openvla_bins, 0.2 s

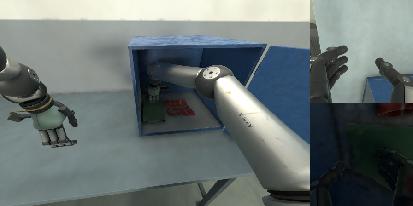R -13 -55 812, -6 37 93, 10 93 -36, 66, tips 0 -43 145, 23 41 147, 0 41 147, -23 41 147. L -317 110 406, -2 70 71, -14 -71 69, 56, tips 0 38 145, 23 -36 147, 0 -36 147, -23 -36 147. Base. Head -8 35. Camera 510, 0 -82 -58

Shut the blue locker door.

128 125 128 129 128 129 133 128 128 128 128 128 128 128 128 128 128 128 128 128 128 128 128 128 128 113 128 128 128 128 128 128 128 128 128 128 128 128 128 128 128 128 128
